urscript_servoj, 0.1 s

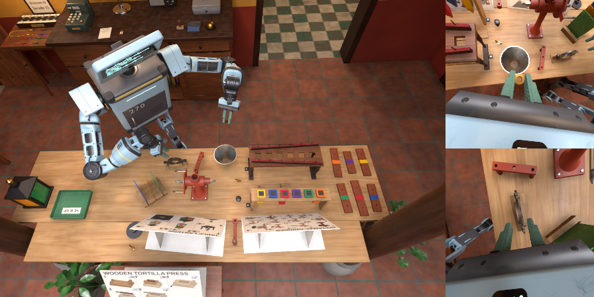R joints 69 31 -69 131 -125 92 28, 345 -46 160, 18 29 -94, 86 -51 1, 32. L joints 50 65 -17 117 -90 82 -16, 454 314 292, 34 -46 -82, -81 -59 0, 19. Torso joints 479. Base. Camera 1187 -167 1454, -44 26 -86, 58 81 -5
servoj([1.2045, 0.5476, -1.2094, 2.2874, -2.1880, 1.6027, 0.4925]) # right
rq_move(181) # right
servoj([0.8782, 1.1368, -0.3001, 2.0499, -1.5794, 1.4357, -0.2812]) # left
rq_move(210) # left
set_torso([0.479])
set_base([0.000, 0.000, 0.0000])

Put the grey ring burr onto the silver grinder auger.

servoj([1.1884, 0.5462, -1.2241, 2.2715, -2.2134, 1.5842, 0.4826]) # right
rq_move(254) # left
